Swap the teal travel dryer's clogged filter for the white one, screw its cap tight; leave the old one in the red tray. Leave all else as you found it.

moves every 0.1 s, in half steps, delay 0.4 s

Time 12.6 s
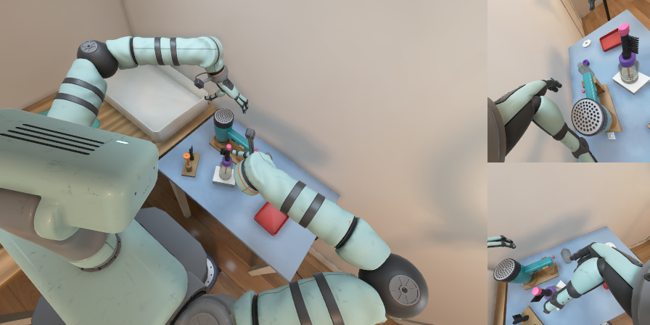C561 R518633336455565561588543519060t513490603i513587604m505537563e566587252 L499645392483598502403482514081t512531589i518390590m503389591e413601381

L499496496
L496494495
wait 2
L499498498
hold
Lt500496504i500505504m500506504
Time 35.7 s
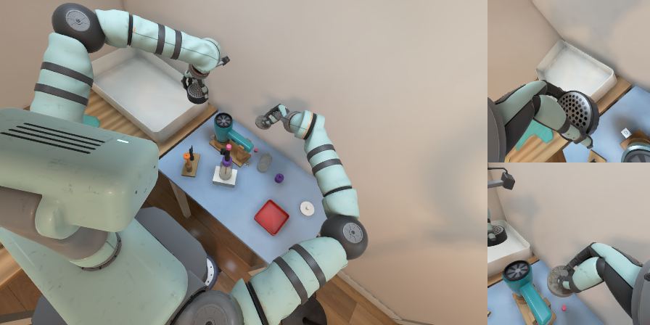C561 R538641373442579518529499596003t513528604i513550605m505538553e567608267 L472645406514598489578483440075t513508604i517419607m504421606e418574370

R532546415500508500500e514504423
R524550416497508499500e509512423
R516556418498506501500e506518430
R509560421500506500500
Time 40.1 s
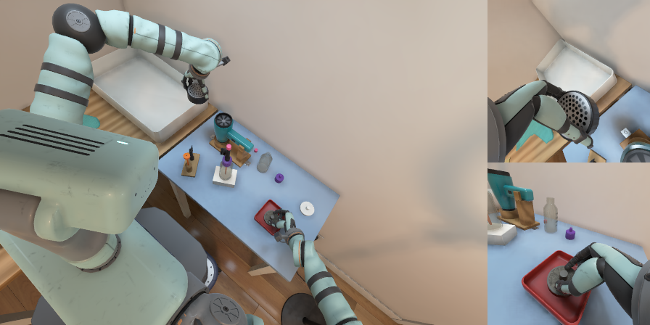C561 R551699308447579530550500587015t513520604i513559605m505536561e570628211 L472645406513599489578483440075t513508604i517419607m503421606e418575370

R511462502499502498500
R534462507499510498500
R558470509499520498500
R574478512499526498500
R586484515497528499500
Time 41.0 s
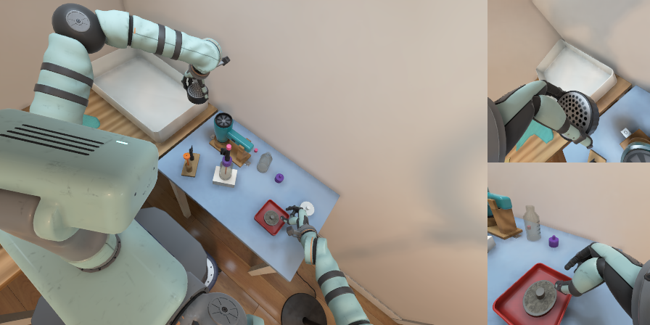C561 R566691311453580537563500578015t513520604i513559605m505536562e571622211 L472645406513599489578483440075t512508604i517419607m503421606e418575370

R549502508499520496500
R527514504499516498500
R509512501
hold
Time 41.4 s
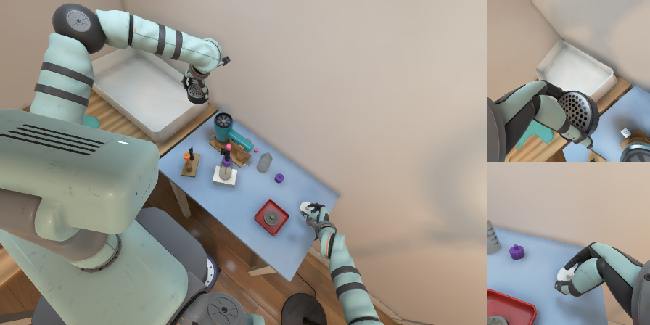C561 R586689315463582544577501564015t513520604i513559605m505536562e572623214 L472645406513599489578483440075t512508604i517419607m503421606e418574370

hold
hold
R491514505
R486534513t500502500i500497500
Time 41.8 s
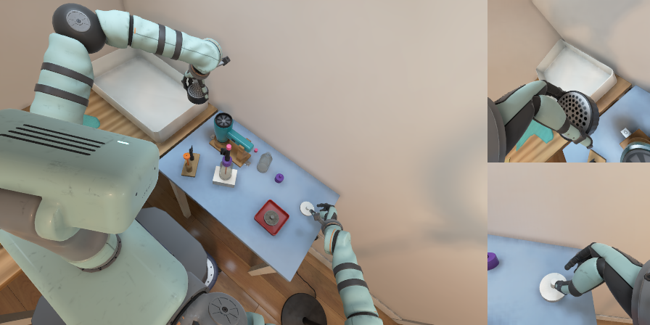C561 R592691316468582547583500556015t513520604i513559605m505536562e572626215 L472645406513599489578483440075t512508604i517419607m503421606e418574370

R486538513t500505500i500495500
R487532511i500495500
R491516505t500504500i500495500
Rt500504500i500495500
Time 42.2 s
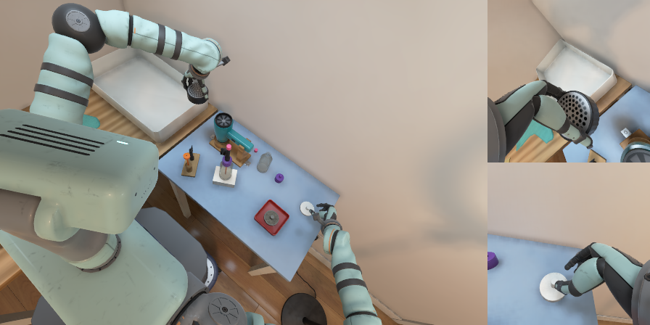C561 R591694317468582547583500556015t513520604i513559605m505536562e571630217 L472645406513599489578483440075t512508604i517419607m503421606e418575370

R497496499i501494500
Rt500504500i501494500 Lt501472503
Rt500501499i500497499
Rt501507498i501493497m500500499
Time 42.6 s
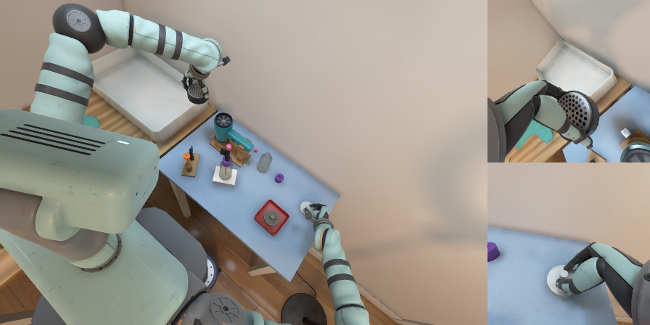C561 R589700319468582547583500556007t513525604i513553606m505536562e571634218 L472645406513599489578483440075t512508604i517419607m503421606e418574370

Rt501512496i502489495m500500497
Rt501514495i502488495
R497490499t501514496m500500497e502490506
R497480499t501513496m500500497
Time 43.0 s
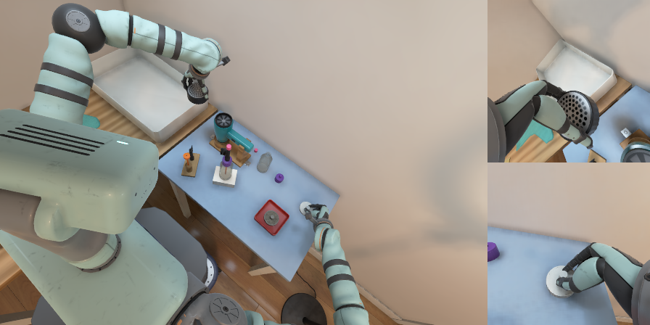C561 R589700319468582547583500556005t513526605i513550606m505536562e571634218 L472645406513599489578483440075t513508604i517419607m503422606e418574370

R496472499
R496472499m500500497
R498478501
hold
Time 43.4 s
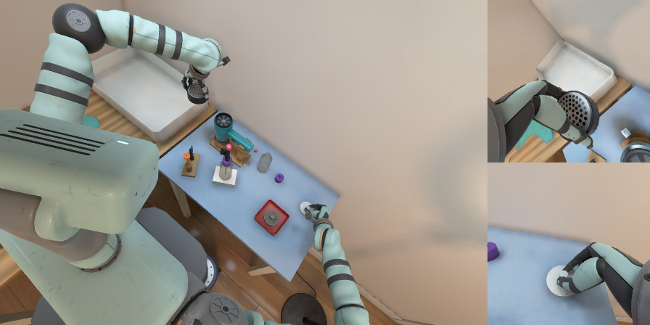C561 R589699319468582547583500556003t513527604i513549605m506537559e571632218 L472645406513599489578483440075t513508604i517419607m503422606e418574370

R497496499m500500498
hold
R494494500
R481482513500496500500m500501498
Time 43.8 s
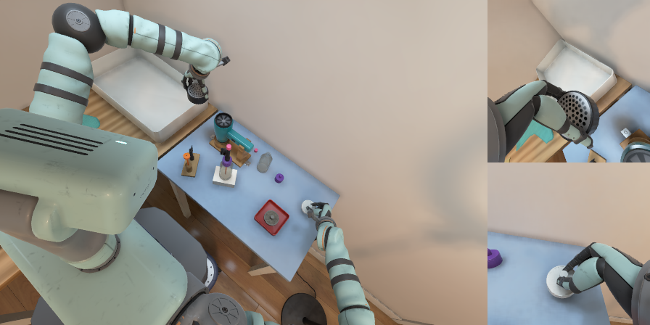C561 R589695319468582547583500556003t513527604i513549605m506537556e571630218 L472645406513599489578483440075t513508604i517419607m503422606e418574370

R467466526500492500500
R449450541499486498500
R435440550500484500500
R430436554500482500500
R429434556500482500500
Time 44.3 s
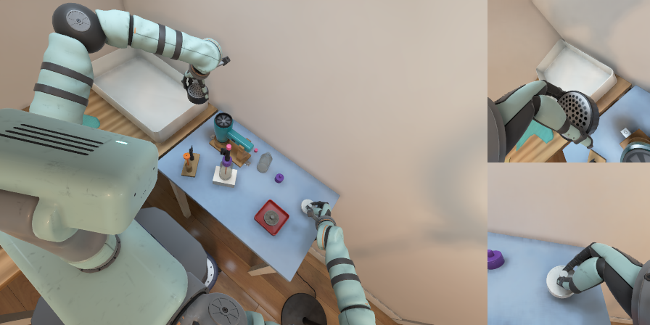C561 R587692321467582547581500558004t513527604i513549605m506537553e572628219 L472645406513599489578483440075t513508604i517419607m503422606e418574370

R429434556500482500500
R429434556500480500500
R429434556500480500500
R429434556500482500500
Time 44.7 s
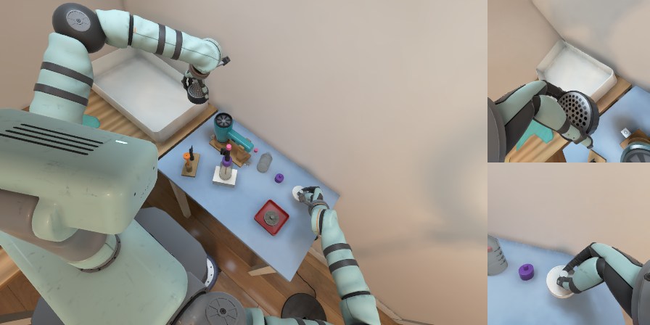C561 R573680332462582542574500568004t513527604i513549605m506538552e574624227 L472645406513599489578483440075t513508604i517419607m503422606e418574370

R429434556501482502500
R428436555501482502500
R429436556502482499500
R429438556502480499500
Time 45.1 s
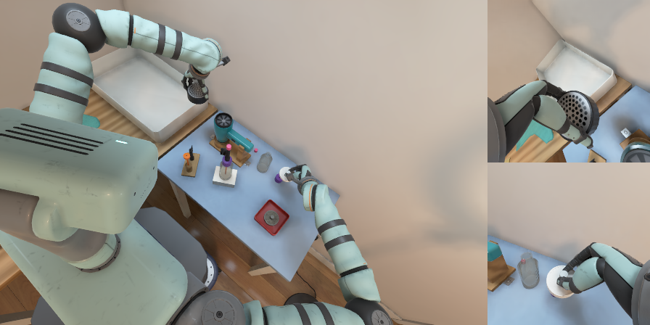C561 R557666345456583536563500578004t513527604i513549605m506538552e574620240 L472645406513599489578483440075t513508604i517419607m503422606e418574370

R425444558500480500500
R422452561500480500500
R419464566502480499500
R417478567502480499500
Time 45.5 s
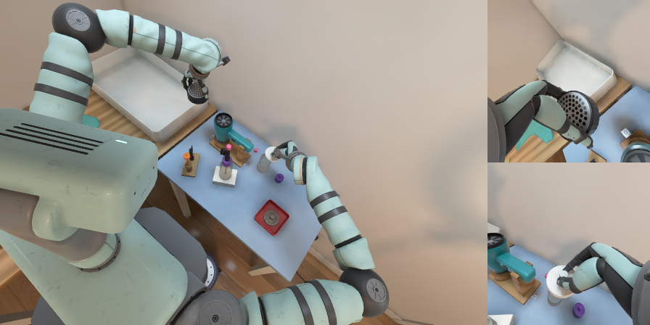C561 R541652357451582529552500586004t513527604i513549605m506538552e571615255 L472645406513599489578483440075t513508604i517419607m503422606e418574370

R415496567503480501500
R417512565503480501500
R422526561502480499500
R430532556500484500500
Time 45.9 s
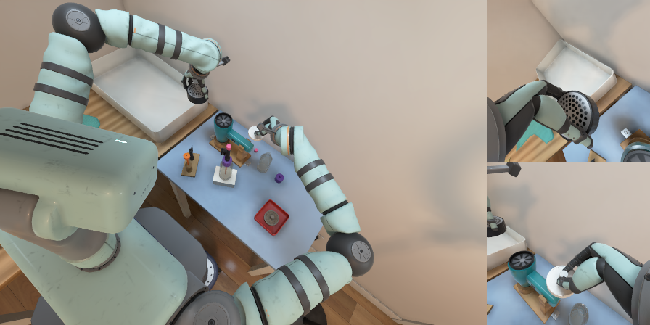C561 R524643372448583521537500593004t513527604i513549605m506538552e563612274 L472645406513599489578483440075t513508604i517419607m503422606e418574370

R447530542500488500500
R467522526503492501500
R484512510
hold
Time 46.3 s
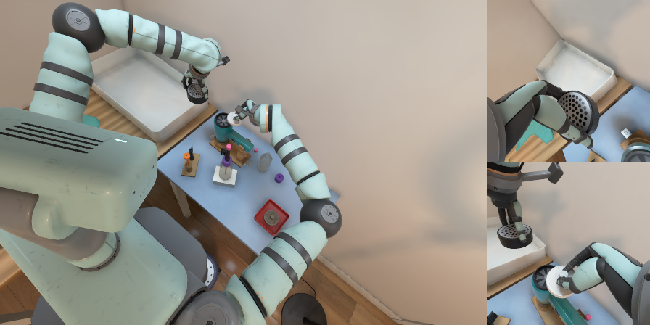C561 R505647386445582512522501598004t513527604i513549605m506538552e550616290 L472645407513599489578483440075t513508604i517419607m503422606e418574370

hold
hold
hold
hold
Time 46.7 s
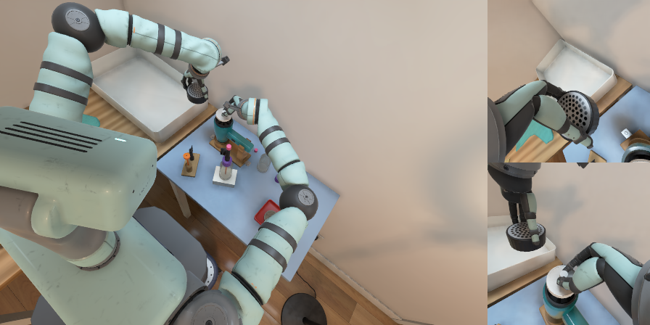C561 R499652392444582509517500599004t513527604i513549605m506538552e545619294 L472645407514598489578483440075t513508604i517419607m503422606e418574370

R501496496t502513496i502489496
R502496495
hold
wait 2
R501510497 Lt499472503
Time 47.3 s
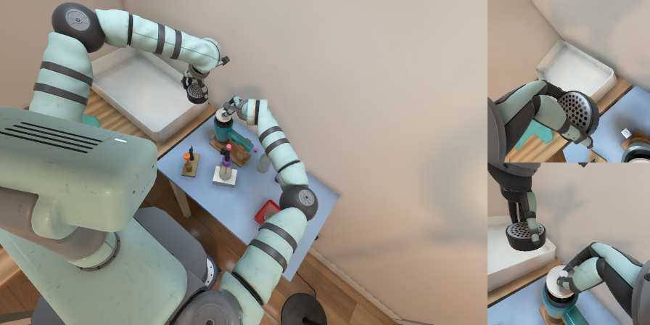C561 R499652392444582510517500599004t513527604i513549605m506538552e545619294 L472645407514598489578483440075t513508604i517419607m503422606e418574370

R499522498
R499522498
R499518498
R499516496
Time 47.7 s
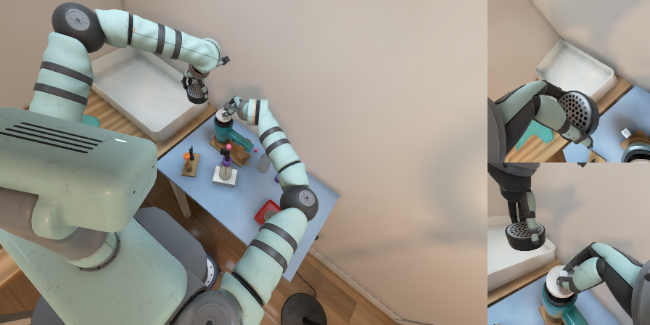C561 R499653392444582510517500599004t513527604i514549605m506538552e545619294 L472645406514598489578483440075t513508604i517419607m503422606e418574370

R501514496t501510497i501491497
R501508496t500503499i500497499
Rt500499500i500501500
Rt500499500i500501500
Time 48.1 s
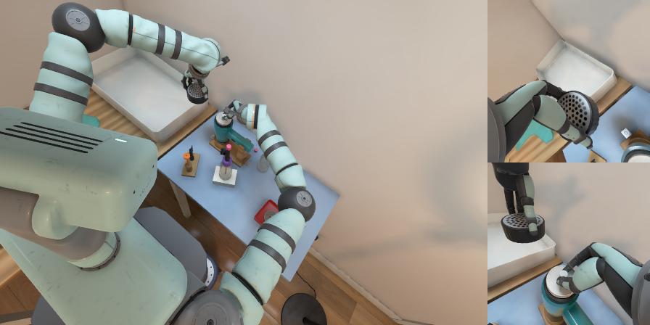C561 R499658392444582510517500599004t513527604i514549605m506538552e545622294 L472645407513598489578483440075t512508604i517419607m503421606e418574370

Rt500498500i500502500
Rt500497500i500502500
Rt500494500i500507500m500500501
Rt500493500m500500502
Rt499493500i499506500m500499507
Rm500499507
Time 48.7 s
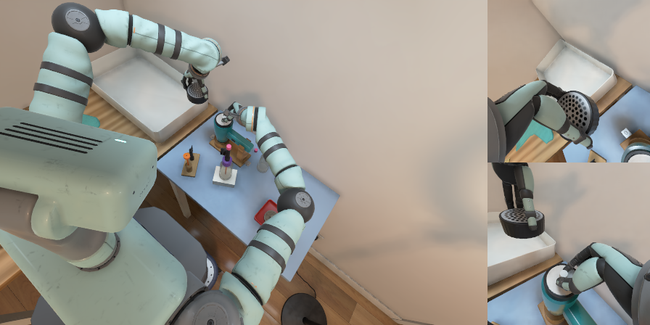C561 R499659392444582510517500599007t513525604i513552605m506538552e545623294 L472645406514598489578483440075t512508604i517419607m503421606e418574370

Rt499499500m500499506 Lt501472503
Ri500501500m500500502
Rm500500502
Rt500502500i500499500
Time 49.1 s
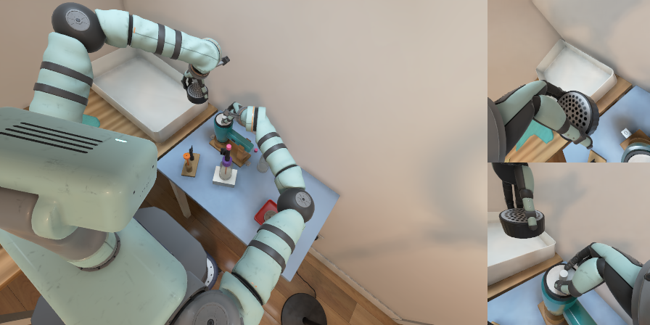C561 R499659392444582510517500599017t513518604i513558605m506537557e545623294 L472645406513598489578483440075t512508604i517419607m503421606e418574370

Rt500506499i501494499m499500500
R501494497i501495499m500500498 L502496495
R504478494t500496501i500504501m500500499 L519498487499500498500
R510464486t500479502i499520502m500500501 L540500476497500499500
R527464469t500470500i499531500 L563502461495500498500
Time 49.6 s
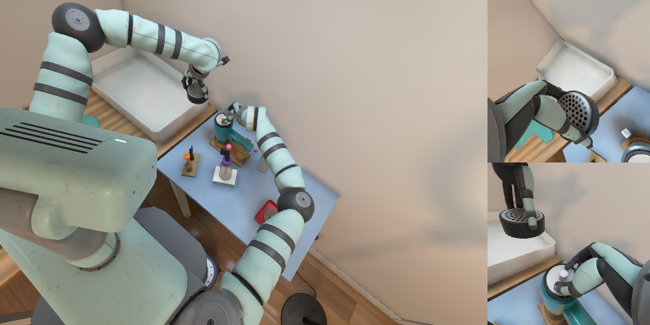C561 R499659392444582510517500599015t513519604i513558605m506536561e545623294 L472645406514598489578483440075t512508604i517419607m503422606e418574370

R549470453m500500502 L579502452495500498500
R563476442t500484497i501516497 L582502450495500498500
R568480439 L575504453494500496500
R568482439t500496499 L550512468
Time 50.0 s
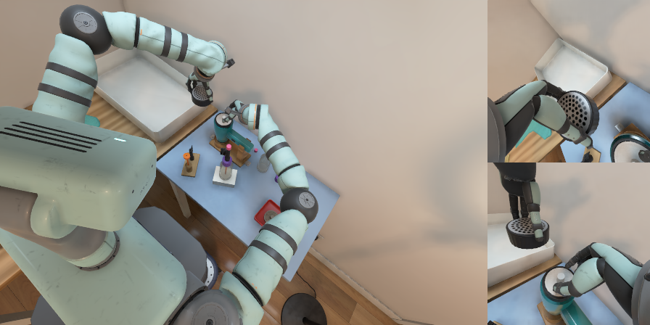C561 R503654389444582510517500598037t513505606i512573607m505536561e548620291 L480646402515598487578480440075t512508604i517419607m503422606e425575369

R566484439i500501500 L526516483497500497500
R561484443 L510508492
R554484449 L501500496
R539488461 L497498497
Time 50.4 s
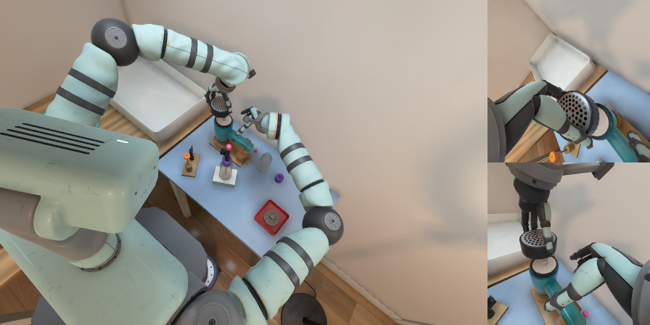C561 R518650376444582511518499598060t513490603i513589604m505536562e560618278 L496648393516597483577477441075t513508604i517419607m503422606e438578365

R526492472
R513494487
hold
R497496499
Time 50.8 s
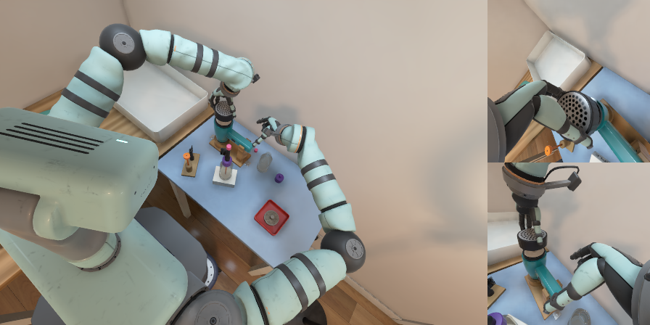C561 R530647366444582510517500598061t513489603i513589604m505536562e567617266 L498649392517597482577476441075t512508604i517419607m503422606e440579365

hold
hold
hold
R497498499 L497496499
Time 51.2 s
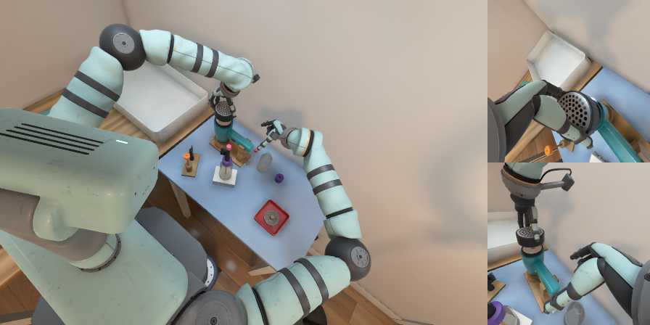C561 R531647364444582510517500599061t513489603i513589604m505536562e568617264 L498650392517597482577476441075t512508604i517419607m503422606e440579365

hold
L496498499
hold
hold
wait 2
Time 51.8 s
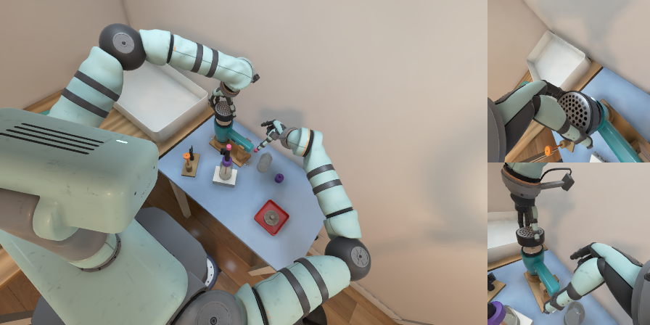C561 R531647364444582510517500599061t513489603i513589604m505536562e568617265 L498650392517597482577476441075t512508604i517419607m503422606e440579365

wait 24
Lt502473503i499511502
hold
hold
hold
hold
hold
Lt499473503
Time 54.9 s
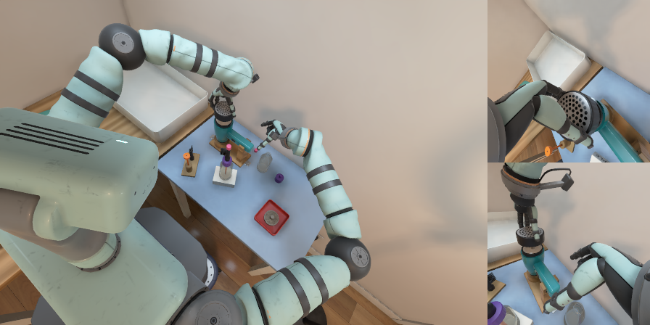C561 R531647364444582510517500599061t513489603i513589604m505536562e568617265 L498650392517597482577476441075t514508604i517419607m503422606e440579365

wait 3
L497512499503500501500
L497528499
L497528499
L497524499t498473503
L497522499
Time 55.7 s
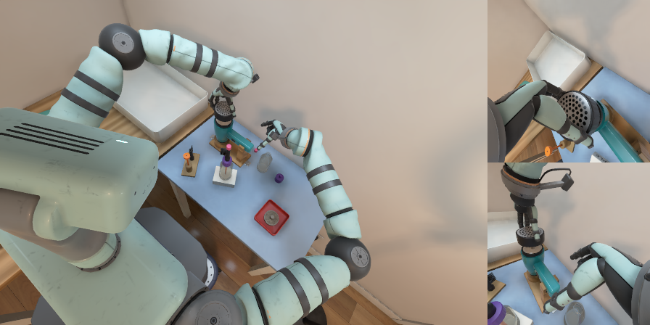C561 R531647364444582510517500599061t513489603i513589604m505536562e568617265 L498650392517597483577476441075t514508604i517419607m503422606e440579365

L497518497
L497508499
L499502498502502499500
L499500498502508499500
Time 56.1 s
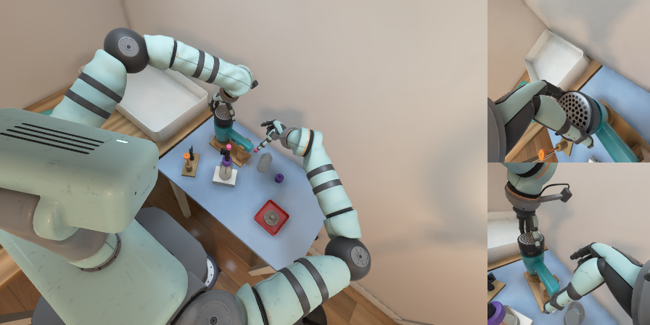C561 R531647364444582510517500599061t513489603i513589604m505536562e568617265 L498657392516597483577477441075t513508604i517419607m503422606e441582366

L499500498503522501500
L500500500501556502500
L503500501500590500500
L503500501499606498500
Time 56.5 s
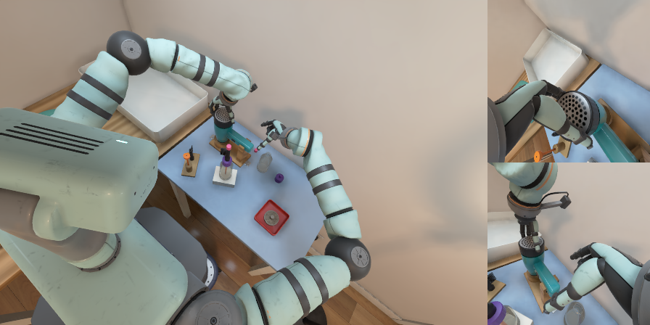C561 R531647364444582510517500599061t513489603i513589604m505536562e568617265 L498659392516597484576477440075t512508604i516419607m503422606e441583367

L502500499500610500500
L504500499500610500500
L505500496499610498500
L502500495499610498500
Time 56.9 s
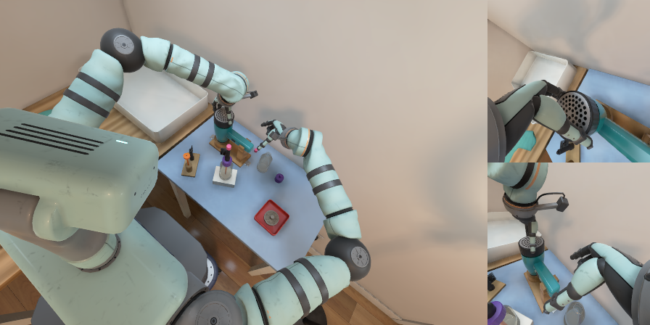C561 R531647364444582510517500599061t513489603i513589604m505536562e568617265 L498659392506597479538478410075t512508604i516419607m503422606e432585372

L502500495500610500500
L502502495500610500500
L500500494499608498500
L500500494499608498500
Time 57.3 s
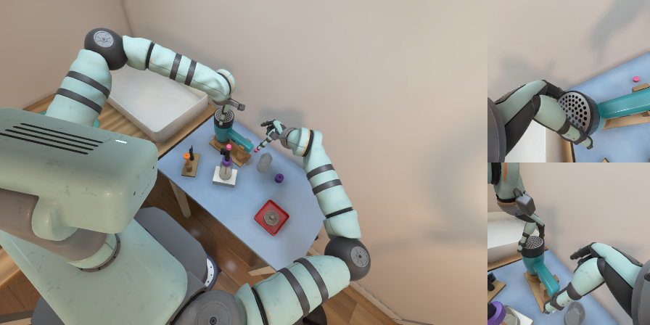C561 R531647364444582510517500599061t513489603i513589604m505536562e568617265 L499659392488597481459477412075t512508604i516419607m503422606e420593378

L500500494499610498500
L497502492500610500500
L495500493500610500500t499480503i500508501m501509500
L495500493500610500500t500493502i500503501m500503500
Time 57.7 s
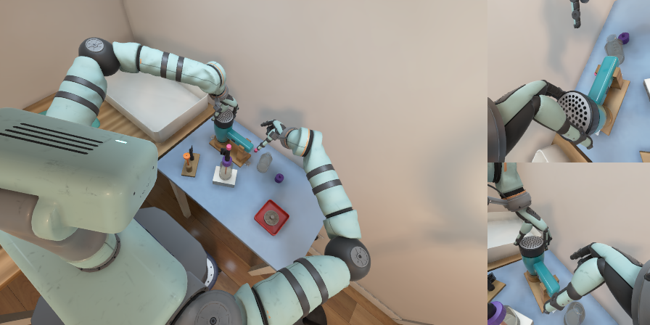C561 R531647364444582510517500598061t513489603i513589604m505536562e568617265 L499659392478597495407478470075t512508604i516419607m503422606e414602381

L495502493499602498500t500501500i500499500m500499500
L496500495497564499500m500498500
Lt499500500i500498499m500498500
L497498499501504502500t499501500i500497499m500497500
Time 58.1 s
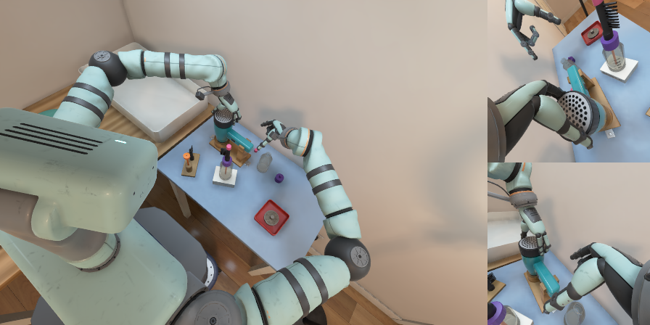C561 R531647364444582510517500598061t513489603i513589604m505536562e568617265 L499659391482597513416477549076t512509604i517419607m503422606e419611382

Lt499504498i500491496m500492500
Lt499506497i501487495m500488498
Lt500504497i502486493m500490497
Lt500500499i501491496
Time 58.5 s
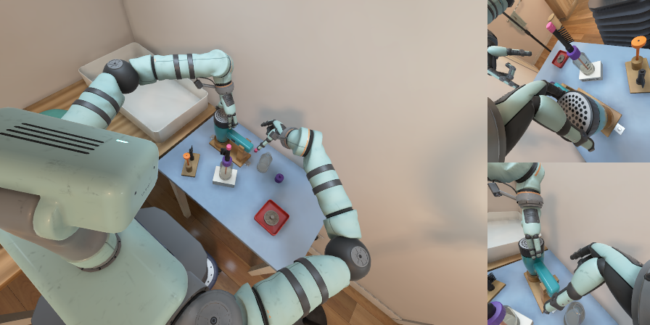C561 R531647364444582510517500599061t513489603i513589604m505536562e568617265 L499660391489598518440479577080t513512603i516417606m503420606e423613381

Lt500498501i501498499
Lt502498501
hold
Lt501500500
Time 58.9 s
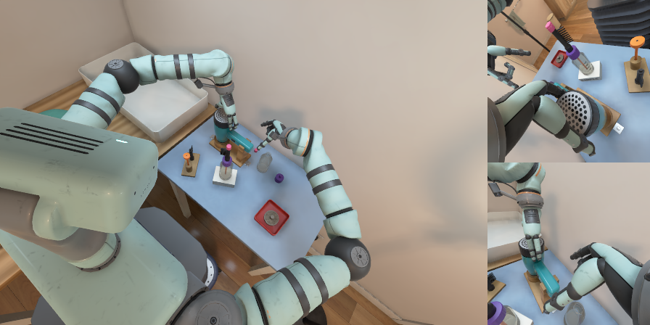C561 R531647364444582510517500599061t513489603i513589604m505536562e568617265 L499660391488598518440478577081t512516600i517407603m503409604e423613381

Lt499500500
hold
Lt499500500
L496494499495494498500
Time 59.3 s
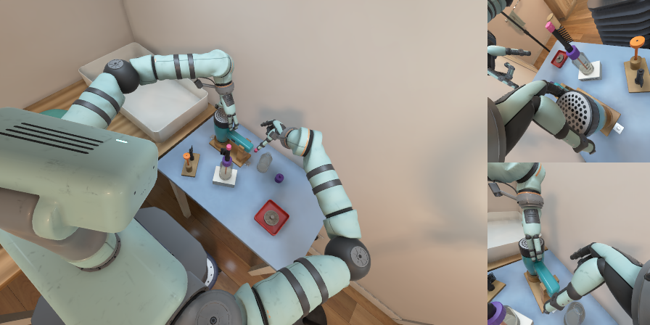C561 R531647364444582510517500599061t513489603i513589604m505536562e568617265 L499660391488598518440478577081t514514601i518410604m503407603e423613381

L494492500490484497500
L496494499493452498500e474490505
L497496499497418499500
L500496500500404500500
L500496500502400499500
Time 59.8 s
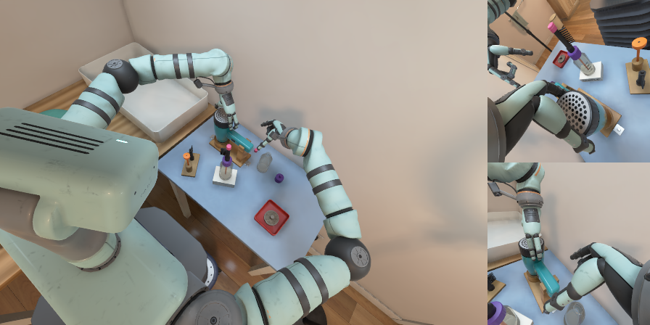C561 R531647364444582510517500599061t513489603i513589604m505536562e568617265 L498659391488598514436481574081t513514601i518410604m503407603e422614381

L500498500502400499500
L500496500499400498500
L501496502499398498500e506456492
L500496500500398500500
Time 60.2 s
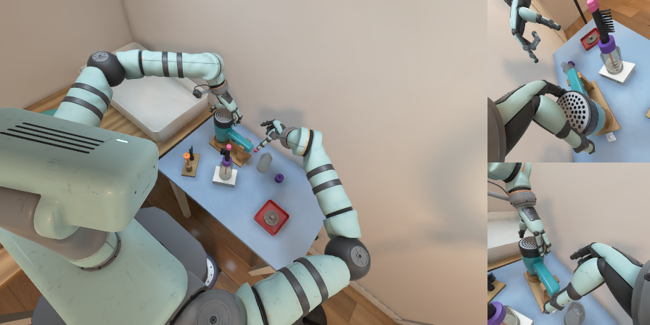C561 R531647364444582510517500599061t513489603i513589604m505536562e568617264 L498659391482598503403482516081t513514601i518410604m503407603e412607382

L498496501500398500500
L498498501500398500500
L498496501500398500500e558462478
L497496499500398500500t500498501i500503501m501502501
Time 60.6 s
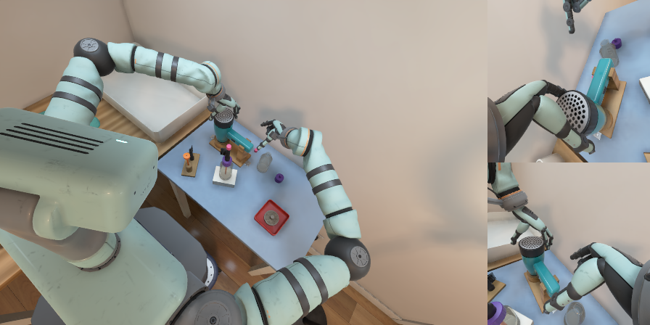C561 R531647364444582510517500599061t513489603i513589604m505536562e568617265 L499659392485598490419482444081t513514601i518409604m503407603e413597380

L497496499502398499500t500496502i500506502m501504502
L495498498501398502500i500506501
L495496498501400502500t500496502i500499500m500504501
L497496497500404500500t500496501m500504500
